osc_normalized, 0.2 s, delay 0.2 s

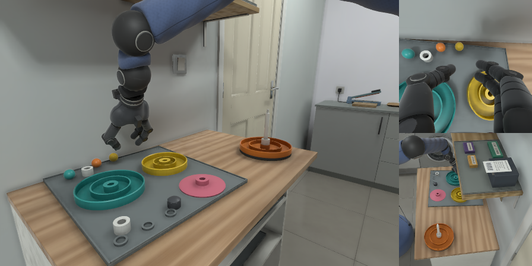R 849 167 947, 60 -7 -80, 9 -98 16, 43, tips 0 -34 177, 15 32 178, -15 32 178. Base. Camera 149 389 1167, 78 -57 -27, -59 -81 0

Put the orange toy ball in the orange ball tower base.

[0.161, 0.192, -0.025, 0.000, 0.000, 0.000, 0.43, 0.000, 0.000, 0.000, 0.000, 0.000, 0.000, 0.000, 0.000, 0.000, 0.000, 0.000, 0.000]
